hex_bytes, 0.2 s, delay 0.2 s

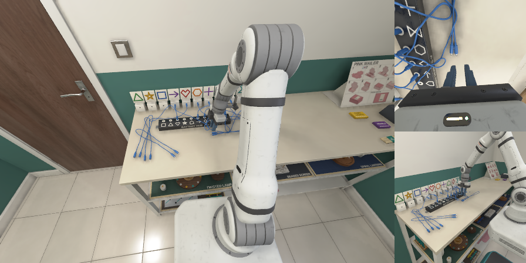R 87 598 538, -14 99 -4, 27 0 -96, 19. Base. Camera 687, 0 76 65, 100 0 0

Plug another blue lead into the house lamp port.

7D87D88AE7FF865816E38800800800
